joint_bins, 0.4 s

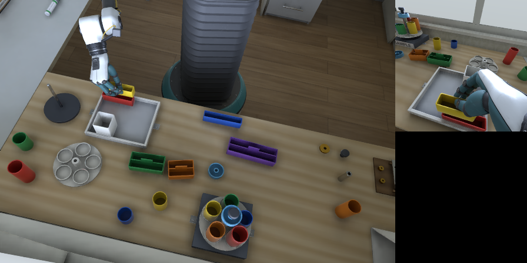R joints 6 53 100 60 -52 34, 510 -416 862, 17 48 -86, 95 -31 2, 0, tips 15 41 124, 23 53 125, 6 53 125, -10 43 56, -22 42 51. Torso joints 314. Base. Camera 1139 -243 1737, -46 10 -88, 6 99 8

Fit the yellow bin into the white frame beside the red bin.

127 130 128 130 130 128 0 128 128 128 128 128 128 128 128 128 128 128 128 128 128 128 128 128 128 128
